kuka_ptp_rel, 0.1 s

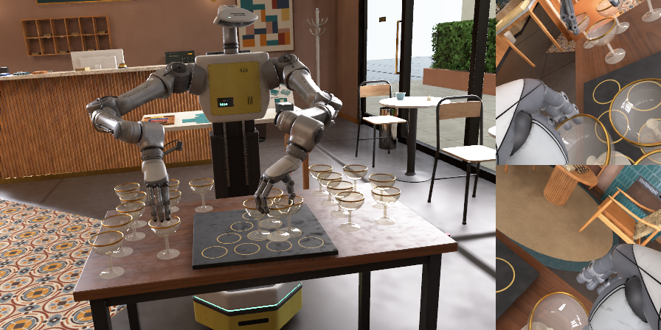R joints 55 56 -52 77 -120 55 -152, 745 -292 148, 0 0 -100, 100 8 0, 103, tips 9 -9 133, 25 111 135, 7 111 135, -11 111 131. L joints 67 22 -49 57 81 -63 -35, 792 35 146, 0 0 -100, -34 94 0, 80, tips 11 -4 134, 25 -99 136, 7 -101 135, -11 -98 131. Torso joints 703. Base. Camera 1973 -174 609, -96 11 -27, 13 99 -6

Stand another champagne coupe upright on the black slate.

R: PTP_REL {A1 0.04, A2 -0.01, A3 -0.01, A4 0.05, A5 -0.03, A6 0.05, A7 0.07}
R: GRIP(103.3)
L: PTP_REL {A1 -0.09, A2 0.14, A3 0.02, A4 0.24, A5 -0.01, A6 -0.03, A7 0.07}
L: GRIP(64.9)
